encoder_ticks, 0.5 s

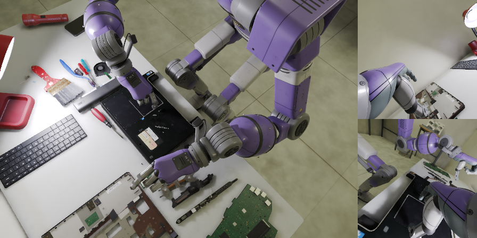R joints 82 45 -58 122 78 -70 -28, 400 -46 40, -13 -1 -99, -4 100 -1, 45, tips 15 8 120, 15 91 119, 7 45 65, -10 42 58. L joints 36 26 1 131 20 -43 8, 576 204 125, 61 -13 -79, -77 16 -62, 51, tips 15 -2 124, 15 -92 125, 7 -44 74, -10 -41 66. Torso joints 100. Base. Camera 655 340 788, -35 -30 -89, -76 65 8
2980,2557,1386,3440,2935,1250,1727,45,15,8,120,15,91,119,7,45,65,-10,42,58,2453,2342,2061,3540,2281,1563,2139,51,15,-2,124,15,-92,125,7,-44,74,-10,-41,66,100,0,0,2048

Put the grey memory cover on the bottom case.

2983,2558,1388,3444,2938,1247,1731,48,15,4,123,15,91,124,7,44,74,-10,41,65,2453,2342,2061,3540,2281,1563,2139,51,16,-2,124,15,-93,126,7,-43,73,-10,-41,66,100,0,0,2048
